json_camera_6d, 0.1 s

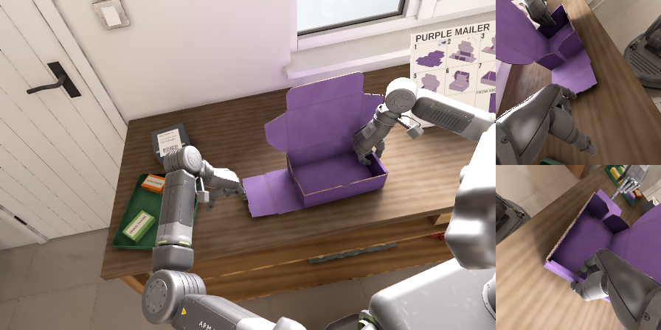R 374 -14 903, 42 54 73, -89 41 21, 0, tips 16 38 124, 16 56 123, 7 45 63, -10 43 56, -22 42 51. L -61 111 892, -3 69 72, -93 25 -28, 71, tips 15 12 123, 15 -104 124, 6 -44 75, -10 -40 66, -21 -39 60. Base. Camera 770, -14 -64 -75
{"right": {"position": [0.374, -0.014, 0.903], "rotation": [0.183, 0.733, -0.655, -0.889, 0.407, 0.208], "gripper": 0.000, "thumb": [0.016, 0.038, 0.124], "index": [0.016, 0.056, 0.123], "middle": [0.007, 0.045, 0.063], "ring": [-0.010, 0.043, 0.056], "little": [-0.022, 0.042, 0.051]}, "left": {"position": [-0.061, 0.111, 0.892], "rotation": [0.374, 0.677, -0.634, -0.927, 0.254, -0.276], "gripper": 0.071, "thumb": [0.015, 0.012, 0.123], "index": [0.015, -0.104, 0.124], "middle": [0.006, -0.044, 0.075], "ring": [-0.010, -0.040, 0.066], "little": [-0.021, -0.039, 0.060]}, "base": [0.000, 0.000, 0.000]}

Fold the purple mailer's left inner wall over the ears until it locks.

{"right": {"position": [0.377, -0.010, 0.909], "rotation": [0.181, 0.730, -0.659, -0.882, 0.417, 0.220], "gripper": 0.000, "thumb": [0.021, 0.077, 0.102], "index": [0.022, 0.031, 0.111], "middle": [0.007, 0.045, 0.064], "ring": [-0.010, 0.042, 0.057], "little": [-0.021, 0.042, 0.051]}, "left": {"position": [-0.067, 0.120, 0.901], "rotation": [0.374, 0.676, -0.635, -0.927, 0.288, -0.240], "gripper": 0.073, "thumb": [0.016, 0.012, 0.123], "index": [0.016, -0.110, 0.122], "middle": [0.006, -0.044, 0.075], "ring": [-0.010, -0.040, 0.066], "little": [-0.021, -0.039, 0.060]}, "base": [0.000, 0.000, 0.000]}
